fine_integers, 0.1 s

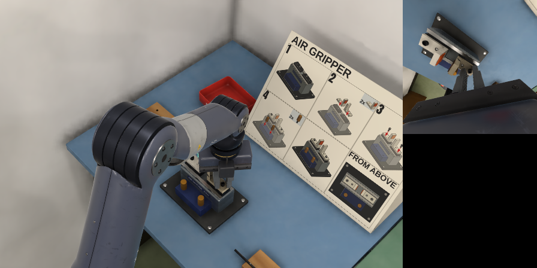R 523 18 902, -1 -1 -100, 63 -78 0, 16. Base. Camera -84 -328 1915, 53 35 -77, 56 -83 1
52269,1839,90206,29574,10505,-155,1569,0,0,0

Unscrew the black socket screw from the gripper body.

52261,1833,90203,29569,10519,-157,0,3,6,0
